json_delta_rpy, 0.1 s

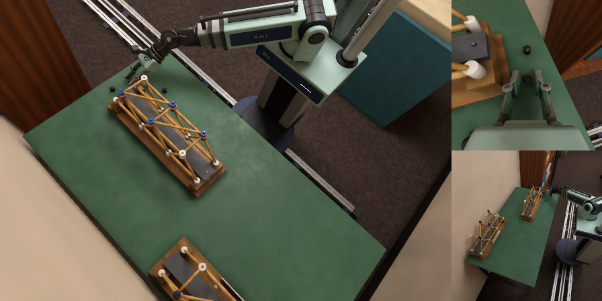R 578 -386 25, 78 -21 -59, -26 -97 1, 26. Base. Camera 904 271 1012, -35 -18 -92, -68 72 12

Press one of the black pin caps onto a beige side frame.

{}
